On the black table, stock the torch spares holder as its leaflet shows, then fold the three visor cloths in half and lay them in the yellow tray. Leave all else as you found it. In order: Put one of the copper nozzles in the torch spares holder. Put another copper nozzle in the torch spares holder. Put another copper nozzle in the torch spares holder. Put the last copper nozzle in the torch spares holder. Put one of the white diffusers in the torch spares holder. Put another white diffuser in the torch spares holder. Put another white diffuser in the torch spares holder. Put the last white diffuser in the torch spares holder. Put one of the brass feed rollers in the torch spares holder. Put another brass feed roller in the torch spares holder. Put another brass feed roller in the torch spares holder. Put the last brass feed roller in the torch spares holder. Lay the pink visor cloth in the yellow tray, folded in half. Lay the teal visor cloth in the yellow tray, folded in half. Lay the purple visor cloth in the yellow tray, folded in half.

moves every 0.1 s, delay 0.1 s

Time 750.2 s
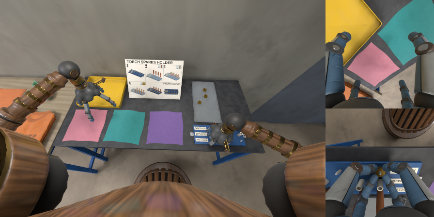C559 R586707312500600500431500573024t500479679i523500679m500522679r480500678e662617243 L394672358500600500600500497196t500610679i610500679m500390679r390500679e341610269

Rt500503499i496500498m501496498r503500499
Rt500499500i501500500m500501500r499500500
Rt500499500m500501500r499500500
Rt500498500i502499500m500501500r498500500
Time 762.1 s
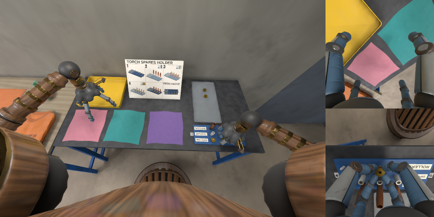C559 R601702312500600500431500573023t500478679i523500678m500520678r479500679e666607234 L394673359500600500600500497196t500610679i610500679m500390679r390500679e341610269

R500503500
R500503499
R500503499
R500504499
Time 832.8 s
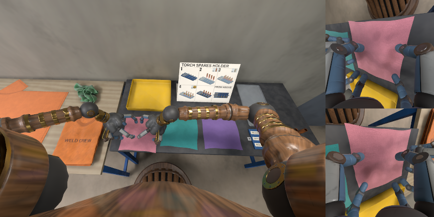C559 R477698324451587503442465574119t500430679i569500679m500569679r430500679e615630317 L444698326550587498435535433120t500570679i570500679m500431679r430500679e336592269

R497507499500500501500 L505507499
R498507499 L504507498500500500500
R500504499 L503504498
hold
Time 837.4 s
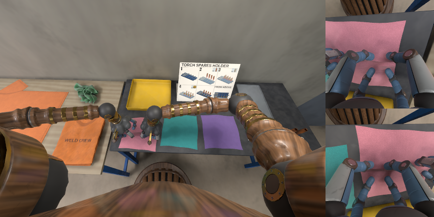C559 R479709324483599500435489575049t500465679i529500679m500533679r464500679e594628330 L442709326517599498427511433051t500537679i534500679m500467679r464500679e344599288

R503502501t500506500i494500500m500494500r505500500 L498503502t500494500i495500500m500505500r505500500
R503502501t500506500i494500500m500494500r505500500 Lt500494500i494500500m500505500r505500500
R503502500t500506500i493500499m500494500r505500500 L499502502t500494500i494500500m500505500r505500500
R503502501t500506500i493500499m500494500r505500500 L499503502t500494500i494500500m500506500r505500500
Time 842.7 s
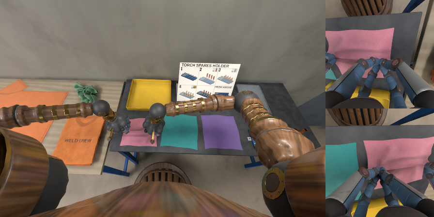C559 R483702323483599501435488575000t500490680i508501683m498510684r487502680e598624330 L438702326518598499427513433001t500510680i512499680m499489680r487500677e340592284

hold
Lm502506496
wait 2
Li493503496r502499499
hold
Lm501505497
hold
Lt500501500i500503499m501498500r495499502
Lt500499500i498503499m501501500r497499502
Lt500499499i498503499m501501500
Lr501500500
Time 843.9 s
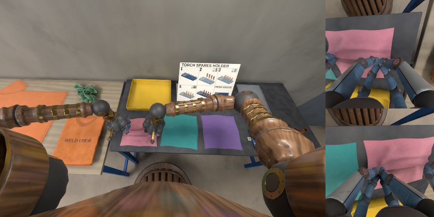C559 R483702323483599501435488575000t500490680i508501683m498510684r487502680e598624330 L438702326518598499427513433003t500512679i513501680m500489680r484499679e340592284

Lr503500500
Lm501502499
Lr503500500
Lr504500499
Lm501502499r505500499
hold
Lt500503499i501502498m501499499r505499499
Lt500501498i498502497m501501498r503499497
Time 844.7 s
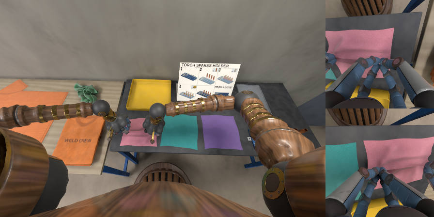C559 R483702323483599501435488575000t500490680i508501683m498510684r487502680e598624330 L438702326518598499427513433004t500512679i513501680m501489680r487499680e340592284

Lt500499498i495502496m500504497r505499496
Lt500491495i486501492m500514492r514499491
Lt500491495i485501491m499514491r514499491
Lt500498499i495501498m499504498r504499498
Lt500499500i497501499m499502499r502499499
Lt500500499m500502499
Lt500499499i497500498
Lr503500498
hold
hold
hold
Lt500498499i496500498
hold
Lm499503498r503499498
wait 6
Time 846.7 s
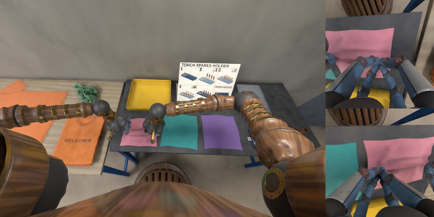C559 R483702323483599501435488575000t500490680i508501683m498510684r487502680e598624330 L438702326518598499427513433005t500514678i512503678m502489678r489499678e340592284

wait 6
Li496501498
hold
hold
hold
Lt500500499i498500498m499501499r501499499
L502500499t500509501i508500500m499491501r492499501
L503502499t500520501i521500501m499479501r480499501
L504502499t500522501i524500501m499475501r476499501
L504502499t500514500i518499501r482500501
L504502499m499491500
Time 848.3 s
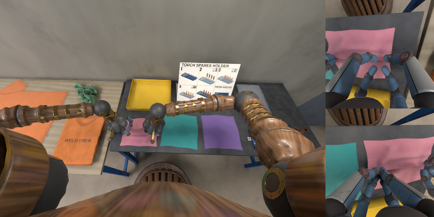C559 R483702323483599501435488575000t500490680i508501683m498510684r487502680e599624330 L439703326518598499427513433039t500531679i528503679m501473678r474498678e341593285

R501499499 L504502499i502499500m499497500r497501500
L504501499i500499500
L504501499t500499501i499499500m500500501
L504502499m500501500
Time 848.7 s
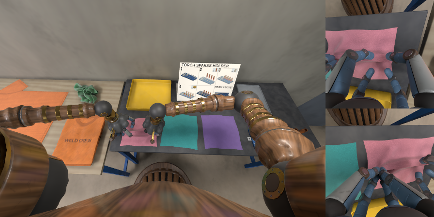C559 R483702323483599501435488575000t500490680i508501683m498510684r487502680e599624330 L441704326518598499427513433053t500537678i536501679m500464678r465499679e342595286

L504502499t500499500m500501500
L503502499t500499500i499499500m500502500r500501500
L503502499
L503502499
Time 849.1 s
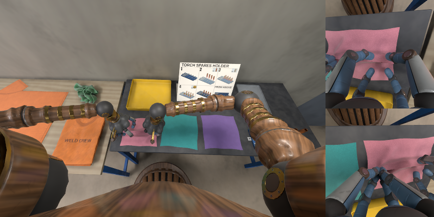C559 R483702323483599501435488575000t500490680i508501683m498510684r487502680e598624330 L442705326518598499427513433051t500535679i535501679m500465679r465500679e342596286

L502503499
L501505499
L501506499
L501505499
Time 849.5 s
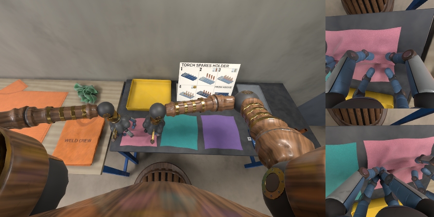C559 R483702323483599501435488575000t500490680i508501683m498510684r487502680e598624330 L442707326518598499427513433050t500535679i535500679m500466679r465500679e343598286

L501504499
L501502499
L501501499
L501501499
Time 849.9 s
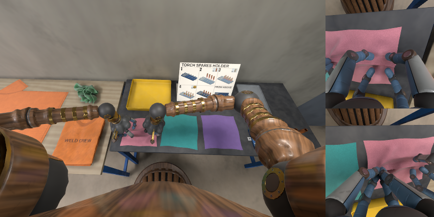C559 R483702323483599501435488575000t500490680i508501683m498510684r487502680e598624330 L442709326518598499427512433049t500534679i535500679m500466679r465500679e343599287

L501501499
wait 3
L502501499t500507500i505500500m500494500r494500500
L503501499t500515500i511500500m500488500r487500500
L504500499t500523500i516500500m500484500r479500500
L504500499t500523500i513500500m500487500r478500500
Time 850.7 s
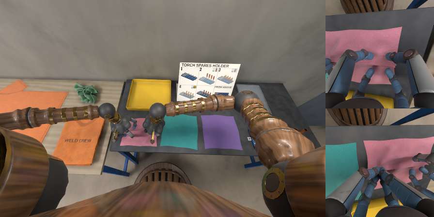C559 R483702323483599501435488575000t500490680i508501683m498510684r487502680e598624330 L443709326517598499427512433058t500538678i539500679m500461679r462500678e344599287

Lt500519500r482500500
L502501498t500513501r487500501
L502501498t500500501i492500498m500508498r503500500
L503501499t500485498i478500493m500523493r521500496
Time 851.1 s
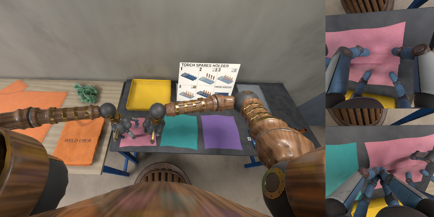C559 R483702323483599501435488575000t500490680i508501683m498510684r487502680e598624330 L444709326517598499427512433091t500558677i552500679m500448679r444500677e344600288

L503501499t500473494i465500486m500536486r537500489
L504500499t500470490i465500483m500535483r539500484
L503499499t500508504i521500506m500479506r485500505
L503498499
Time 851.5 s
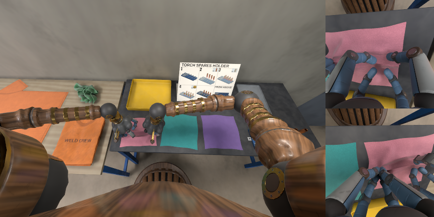C559 R483702323483599501435488575000t500490680i508501683m498510684r487502680e599624330 L445709326518598499427512433033t500533671i520500667m500481667r476500668e345600288

hold
L502499499t500507502i513500503
Lt500505501
Lt500505501
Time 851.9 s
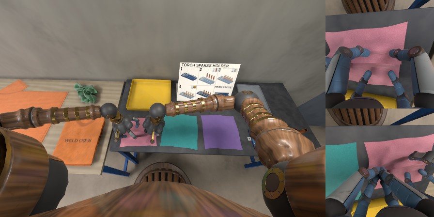C559 R483702323483599501435488575000t500490680i508501683m498510684r487502680e598624330 L445709326518598499427513433080t500549678i551500678m500449678r450500678e345601288

Lt500506501
hold
Lr498499501
Lt500505501r498499501
Lr497499501
Lt500505501
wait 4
Lt500504501
Lt500504502r497499501
Lr496499501
hold
Lr497500501
hold
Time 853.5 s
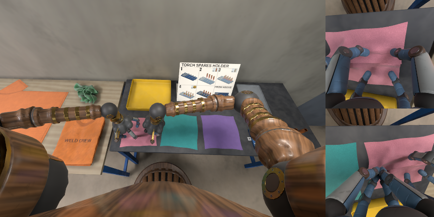C559 R483702323483599501435488575000t500490680i508501683m498510684r487502680e598624330 L446708326517598499427512433085t500553679i552500679m500448679r447499679e345600289

hold
Lt500503501
hold
Lr498501500
hold
Lr499501500
Lt500503500
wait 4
Lr500501501
hold
hold
hold
Lt500502501r500501500
Lt500501501
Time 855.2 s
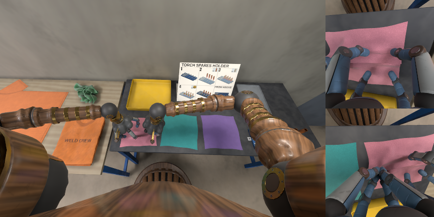C559 R483702323483599501435488575000t500490680i508501683m498510684r487502680e598624330 L445708326517599499427512433085t500553679i552500679m500448679r447500679e345601288

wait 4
Lt500501500
hold
hold
hold
L500499497t500495500i495500500m500504500r505501500
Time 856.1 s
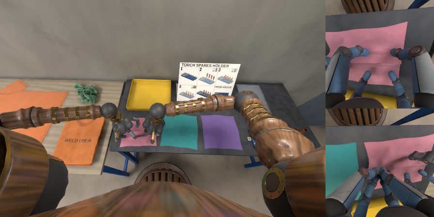C559 R483702323483599501435488575000t500490680i508501683m498510684r487502680e598624330 L445708326517599499427512433085t500553679i552500679m500448679r447500679e345600289

L500498496r505500500
L499498497t500495500m500504500r506500500
L499498497t500495500i495500500m500504500r505500500
L499499497t500495500i496500500m500504500r505500500
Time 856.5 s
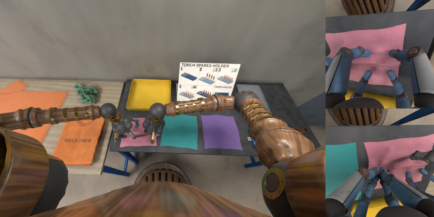C559 R483702323483599501435488575000t500490680i508501683m498510684r487502680e598624330 L445708325518598499427513433074t500547679i547500679m500453679r454500679e344600287

L499500497t500495500i496500500m500504500r505500500
L498500497t500495500i496500500m500504500r505500500
L498500497t500495500i496500500m500504500r505500500
L498500497t500495500i496500500m500504500r505500500
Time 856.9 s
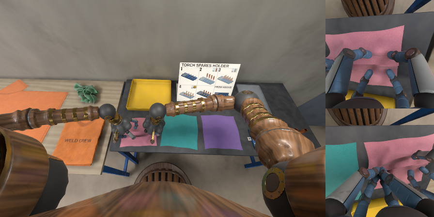C559 R483702323483599501435488575000t500490680i508501683m498510684r487502680e598624330 L444708324518598499427513433064t500541679i542500679m500457679r459500679e343600286

Lt500495500i496500500m500504500r505500500
L499499497t500495500i496500500m500504500r505500500
L498500497t500495500i496500500m500504500r506500500
L498501498t500495500i496500500m500504500r506500500
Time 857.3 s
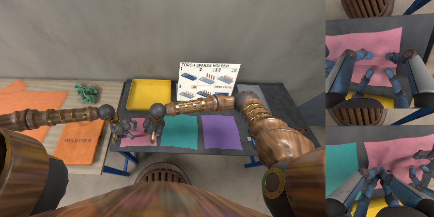C559 R483702323483599501435488575000t500490680i508501683m498510684r487502680e598624330 L443708324518598499427513433053t500534679i538500679m500462679r464500679e343599285

L499501499t500495500i495500500m500504500r506500500
L499502499t500495500i495500500m500504500r506500500
L499502499t500495500i495500500m500504500r506500499
L499501499t500495500i495500500m500504500r506500499
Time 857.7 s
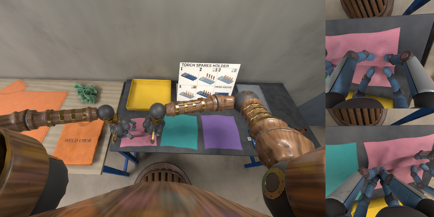C559 R483702323483599501435488575000t500490680i508501683m498510684r487502680e598624330 L442709324518598499427513433041t500527679i532500679m500467679r472499679e342599284

L499501499t500495500i495500500m500504500r506501500
L499501499t500495500i495500500m500505500
L499501500t500495500i495500500m500505500r505500500
L499501500t500495500i495500500m500505500r506500500
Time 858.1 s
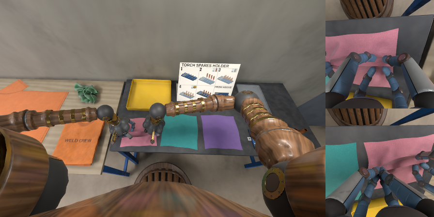C559 R483702324483599501435488575000t500490680i508501683m498510684r487502680e598624330 L441709323518598499427512433032t500522679i527500679m500471679r477500679e342599284

L498501500t500495500i495500500m500505500
Lt500495500i495500500m500505500r506500500
L499501500t500495500i495500500m500505500r506501500
L498501500t500495500i495500500m500505500r506501500
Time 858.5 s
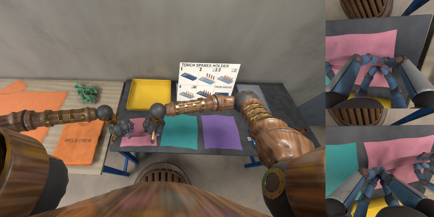C559 R483702324483599501435488575000t500490680i508501683m498510684r487502680e598624330 L440709324518598499427512433020t500516679i521500679m500477679r483499679e342598283

Lt500495500i494500500m500505500r506501500
L499501499t500495500i494500500m500505500r507501499
L498501499t500494500i494500500m500506500r502502499
L498502499t500493499i494500500m500506500
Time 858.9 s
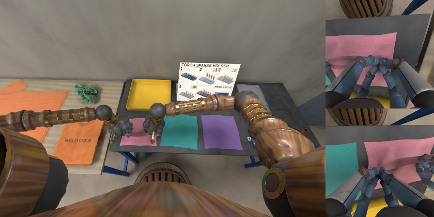C559 R483702324483599501435488575000t500490680i508501683m498510684r487502680e598624330 L439709324518598499427513433010t500512680i515500680m500482679r487498681e341598283

Lt500495498i493500499m500506499
L499502500t500499498i492500498m500507499
Li490500500m500508499
Li490500499m500508498
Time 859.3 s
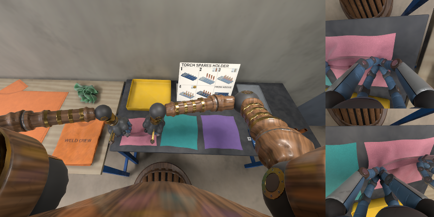C559 R483702324483599501435488575000t500490680i508501683m498510684r487502680e598624330 L439709324518598499427513433005t500510680i512500682m499486681r486497680e341597283

Lt500497499i489500497m501506497r504503498
Lt500486492i478500484m502521486r519502489
Lt500475484i463500470m502536474r533502477
Lt500469478i455499459m503544464r542503467
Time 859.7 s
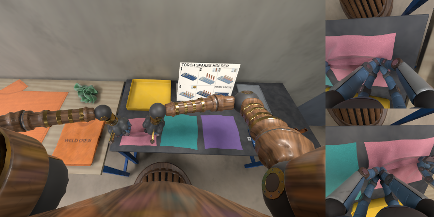C559 R483702324483599501435488575000t500490680i508501683m498510684r487502680e598624330 L439709324518598499427513433003t500510679i509501682m497487680r487497679e341597282

Li455499461
Lt500471479
L501500499
L501498499
L501496499
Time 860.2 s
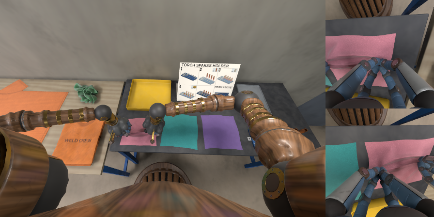C559 R483702323483599501435488575000t500490680i508501683m498510684r487502680e598624330 L439709324518598499427513433001t500509679i510501682m499488680r488497679e341597282

L501493499t500475483i460499469m501537473r535503475
L500491499t500481488i468499477m501529480r527503482
L500491499t500486491i475499483m501523486r520503487
L501491499
